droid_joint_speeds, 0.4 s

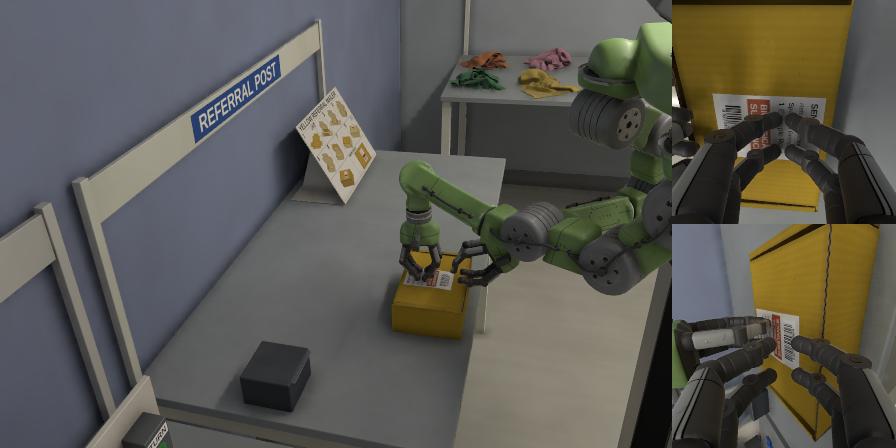R joints -31 -67 36 127 118 70 35, 362 -201 913, 79 -21 -57, -55 14 -82, 14, tips 18 -14 146, 18 15 147, -18 15 147, -18 -15 147. L joints -48 35 38 26 137 126 -10, 451 -225 895, -5 1 -100, 97 -23 -5, 2, tips 18 8 146, 18 -10 147, -18 -10 147, -18 9 146. Torso joints 700. Base. Camera 566 1065 1763, 6 -87 -49, -100 -4 -6

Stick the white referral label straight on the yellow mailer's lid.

[-0.20, -0.03, -0.10, 0.11, -0.32, 0.32, 0.23, 0.87, 0.000, -0.007, 0.000, 0.000, 0.003, 0.000, 0.000, 0.004, 0.002, 0.000, 0.000, 0.000, -0.01, -0.08, 0.22, -0.02, -0.13, 0.20, -0.12, 0.81, 0.002, 0.010, 0.000, 0.000, -0.007, 0.000, 0.000, -0.001, 0.000, 0.000, 0.011, 0.001, 0.000, 0.000, 0.000, 0.000]
